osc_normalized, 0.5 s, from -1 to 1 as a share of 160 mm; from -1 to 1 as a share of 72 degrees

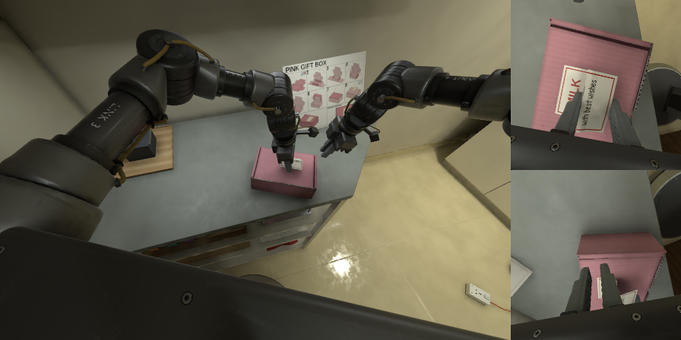R 608 -138 141, 2 28 -96, -98 -17 -7, 14. L 553 -25 112, 3 -25 -97, -100 -1 -3, 36. Base. Head 11 54. Camera 121 14 653, 57 12 -81, 20 -98 0

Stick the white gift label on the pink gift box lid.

[0.056, 0.293, 0.031, 0.292, 0.096, 0.062, 1.00, 0.019, -0.003, -0.007, 0.001, -0.031, 0.000, 0.51, 0.000, 0.000, 0.000, 0.000, 0.000]
